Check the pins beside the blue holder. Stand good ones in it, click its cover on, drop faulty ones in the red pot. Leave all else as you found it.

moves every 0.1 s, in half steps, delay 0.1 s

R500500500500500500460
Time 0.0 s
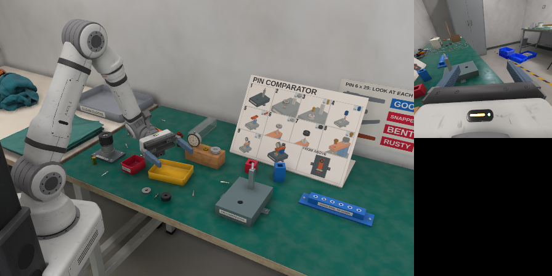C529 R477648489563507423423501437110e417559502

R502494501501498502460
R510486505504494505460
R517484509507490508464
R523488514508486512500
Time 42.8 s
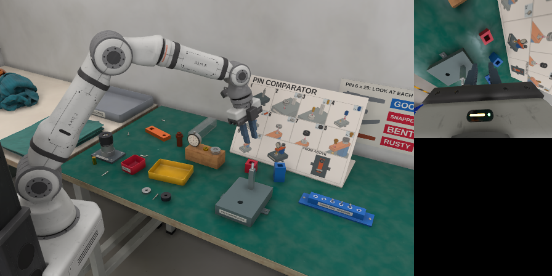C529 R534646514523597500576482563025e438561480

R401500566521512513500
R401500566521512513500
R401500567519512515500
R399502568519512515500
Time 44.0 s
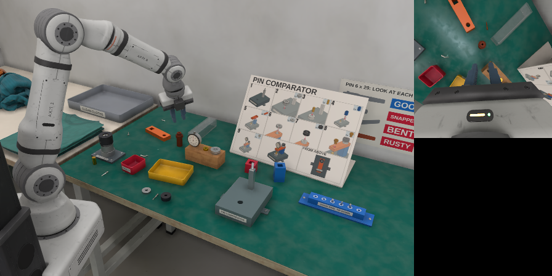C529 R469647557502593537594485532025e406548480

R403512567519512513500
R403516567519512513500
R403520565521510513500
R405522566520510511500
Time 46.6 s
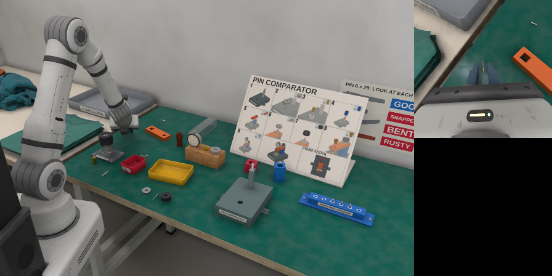C529 R416682592492574567599500512020e403558508

hold
hold
R500502500498500501480
hold
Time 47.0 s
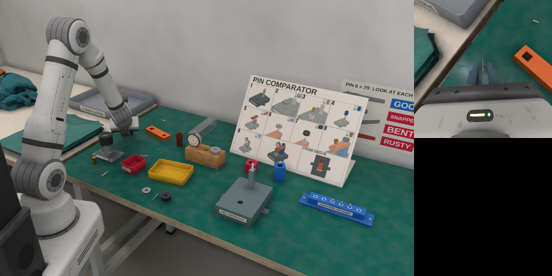C529 R416682592492574567599500512020e404559509

hold
hold
hold
R500502500
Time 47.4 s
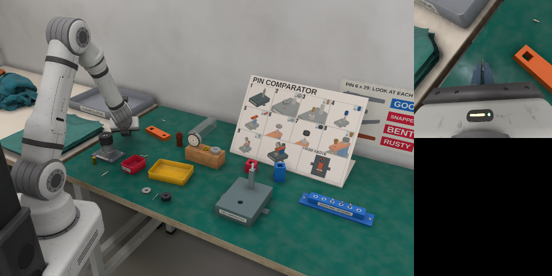C529 R416682592492574566599500512005e404558509

hold
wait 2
R500484500
R502466501502500499500
R508442500507500496500
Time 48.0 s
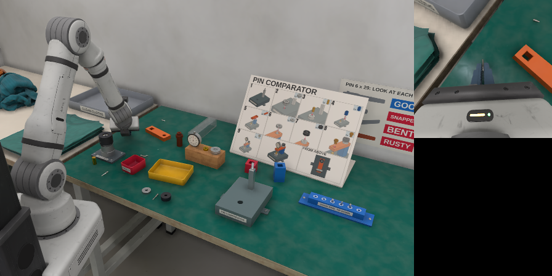C529 R416680592492574566599500512005e403557506

R518430497512498490500
R538422488512496484500
R560422478512494478500
R577428464510492472500
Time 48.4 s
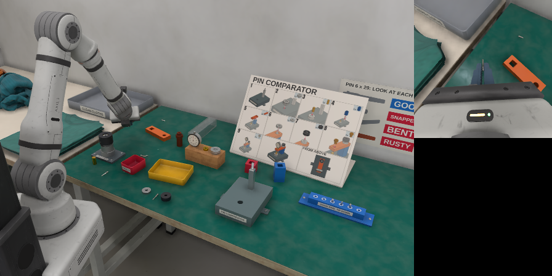C529 R422666591497570572599491514005e400551494

R587440457507492469500
R592452451503494468500
R597462448498494467500
R598470443496494466500
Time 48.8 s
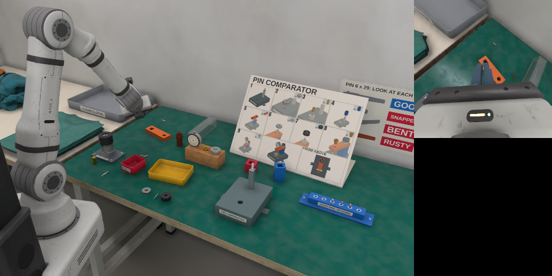C529 R440654582507566575593469518005e401547483

R600476443494494466500
R599480441492494467500
R599482439490494467500
R599486439488494468500
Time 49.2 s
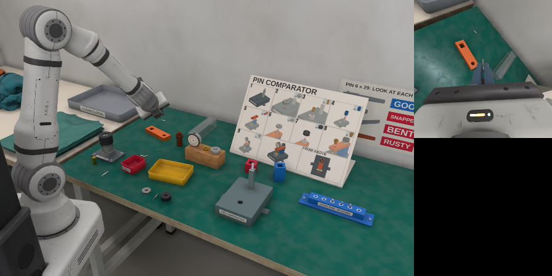C529 R461649569519566573582448525005e402546477

R599488439486494469500
R598490437484494469500
R597492435483494470500
R597494435481492470500
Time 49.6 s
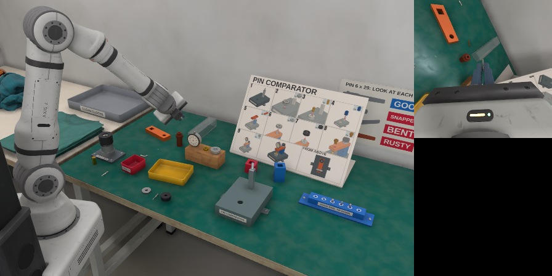C529 R481647556531567568567435535005e406547474

R597496435481492470500
R595496434481490470500
R595496434479490471500
R597496433477490472500
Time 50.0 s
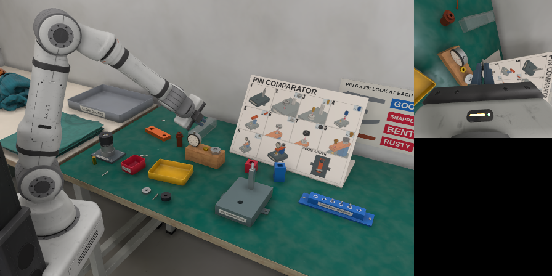C529 R501646542540568561549428549005e413548473

R595496434475488474500
R595496434475488474500
R594498432475488474500
R594500432474486475500
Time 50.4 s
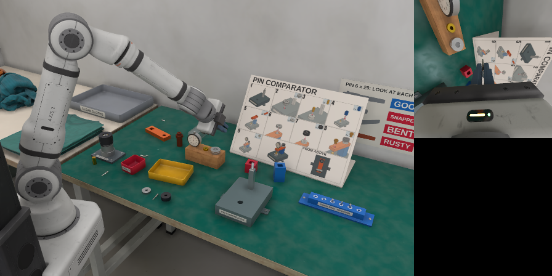C529 R521645528549570553530430564005e422551471

R592500432474486475500
R590500433472486475500
R589500434472486477500
R589502435470486478500
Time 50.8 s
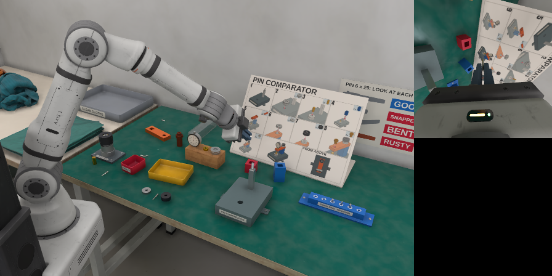C529 R541645514555570545511441580005e432556469

R587506436470486478500
R585508437471484480500
R585508437471484480500
R585512437469486480500
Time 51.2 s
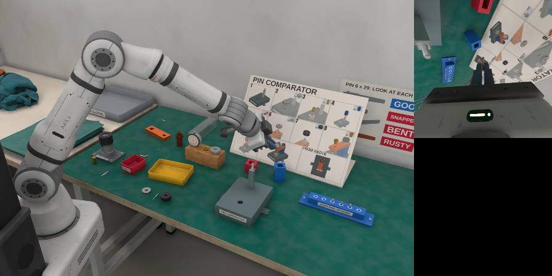C529 R559647501561570537493458591005e443563466

R585516437470486482500
R583522437470484482500
R581530436468484485500
R578540439469486486500
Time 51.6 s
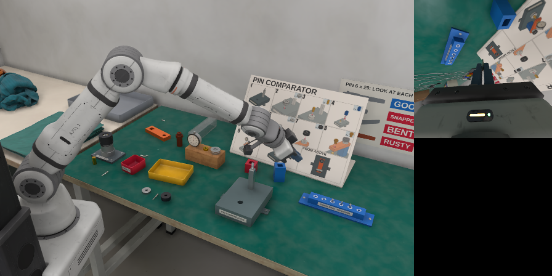C529 R577651488566569529478481596005e455572463

R571552445471486488500
R554562457477488492500
R535562471485492498500
R517552487492496502500
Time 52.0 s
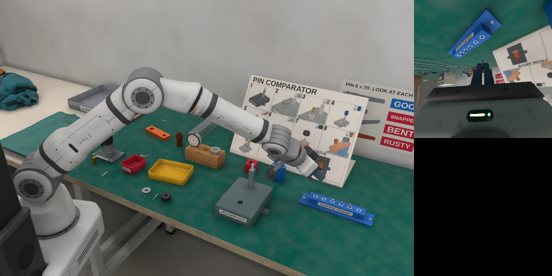C529 R590662477568570522468501595005e465585461

R507538494497498503500
R499522498499500502500
R499510498
R498506501
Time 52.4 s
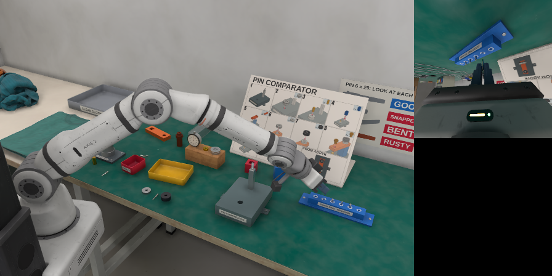C529 R591669476567571522467503594005e467588460

hold
R500500500
hold
hold
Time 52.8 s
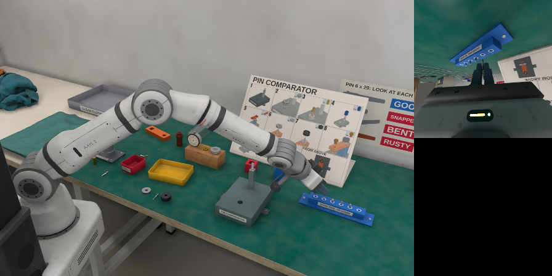C529 R591670475567571521467503594005e468588460

hold
R500504500
R500508500
R500510500
R500508500
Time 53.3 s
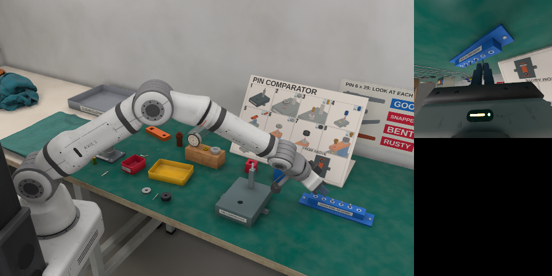C529 R591671475567571522467502594005e468589460

R500508500
R500510500
R500510500
R500512500
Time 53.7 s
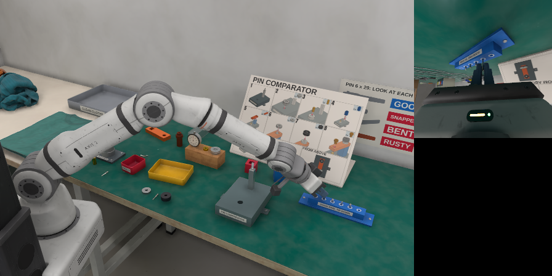C529 R591673475567571522467502594005e469590460

R500510500
R500510500
R500508500
R500506500
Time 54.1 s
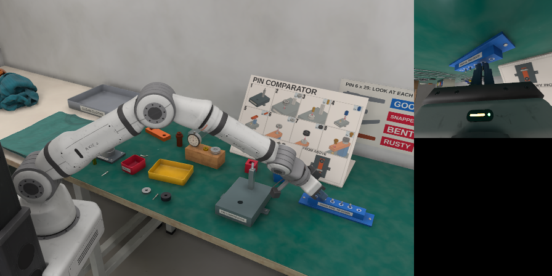C529 R591675475567571521467503594005e469591460

hold
hold
R500500500498500501510
R500500500498500501508
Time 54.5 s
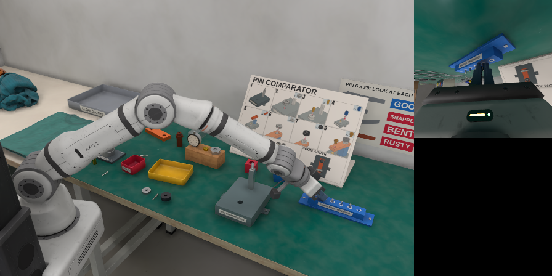C529 R591676475567572521467503594005e469591460

R500500500500500500500
hold
hold
hold
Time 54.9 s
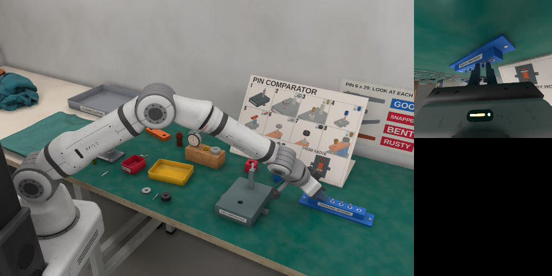C529 R591676475567572521467503594013e469591460

R500482500500500500512
R498464499
R488444493499498502500
R472436490493498506500
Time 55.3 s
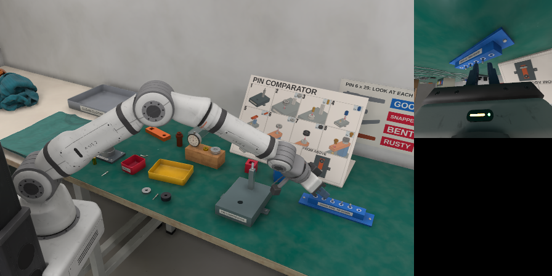C529 R590669475566572521466503594025e467587460

R444436479488494514500
R417442473483490520500
R398456466478488525500
R390470468478488530500
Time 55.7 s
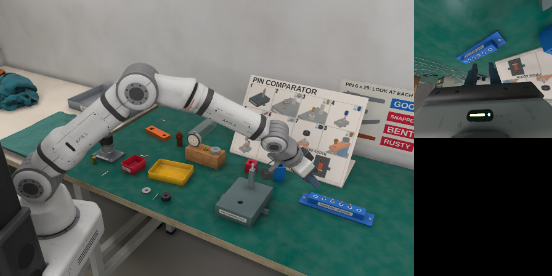C529 R575657470556582516460509591025e456574459

R386480474476486530500
R384486476476486530500
R382492481474486531500
R385496487474486533500
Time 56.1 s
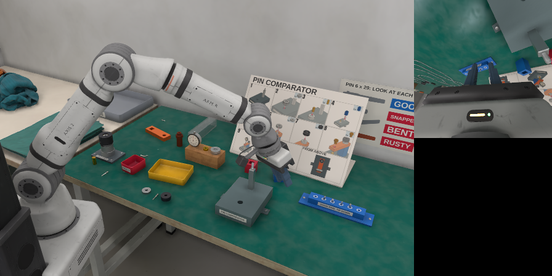C529 R551654465536593505449515585025e444563460

R385498493474486533500
R386500497476486530500
R386502503476486530500
R385502508474486533500
